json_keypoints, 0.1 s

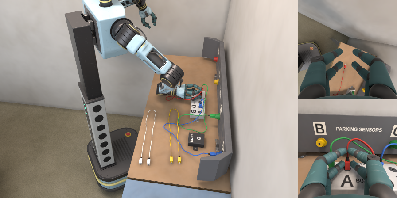R 453 -332 66, 82 -57 2, -57 -82 4, 2, tips 19 -10 129, 19 8 129, -19 14 130, -19 -14 130. L 422 257 249, 41 1 -91, 90 -17 40, 22, tips 19 19 131, 19 -19 131, -19 -19 131, -19 19 131. Base. Camera -302 -1285 1062, 31 68 -66, 91 -42 -2
{"right": {"points": [354.4, -263.5, 64.2, 459.4, -322.6, 66.0, 447.0, -340.5, 66.8], "thumb": [18.9, -9.9, 129.0], "index": [18.6, 8.1, 129.2], "middle": [-18.6, 13.9, 130.3], "ring": [-18.6, -13.8, 130.2]}, "left": {"points": [372.5, 255.9, 358.5, 440.4, 253.3, 257.5, 402.8, 260.3, 240.7], "thumb": [18.6, 19.4, 130.9], "index": [18.6, -18.6, 131.3], "middle": [-18.6, -18.6, 131.3], "ring": [-18.6, 18.6, 131.3]}, "base": [0.0, 0.0, 0.000]}

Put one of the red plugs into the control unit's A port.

{"right": {"points": [337.1, -252.0, 77.1, 449.6, -300.1, 73.1, 422.3, -339.8, 72.8], "thumb": [18.9, -21.3, 130.8], "index": [18.6, 21.7, 130.5], "middle": [-18.6, 20.4, 130.6], "ring": [-18.6, -20.2, 131.2]}, "left": {"points": [372.5, 256.0, 358.2, 440.7, 253.3, 257.3, 402.8, 260.3, 240.3], "thumb": [18.6, 19.3, 130.3], "index": [18.6, -18.9, 131.3], "middle": [-18.6, -18.9, 131.3], "ring": [-18.6, 18.9, 131.3]}}
